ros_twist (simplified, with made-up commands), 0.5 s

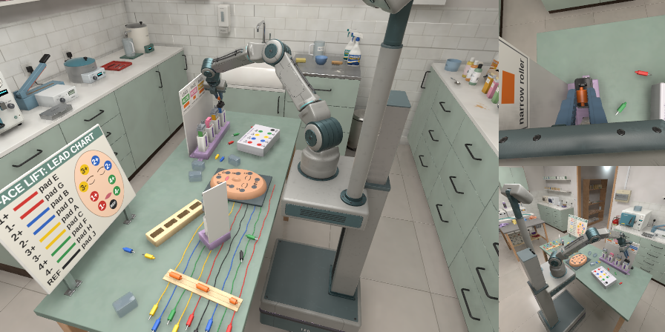R 628 -399 209, 4 -53 -85, -100 0 -5, 15. Base. Camera 61 1022 831, 22 -78 -58, -96 -27 -1

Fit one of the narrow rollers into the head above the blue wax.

twist: {linear: {x: 0.000, y: -0.011, z: -0.002}, angular: {x: 0.00, y: 0.00, z: 0.02}}
gripper: {position: 0.013}
cmd_vel: {linear: {x: 0.000, y: 0.000}, angular: {z: 0.000}}
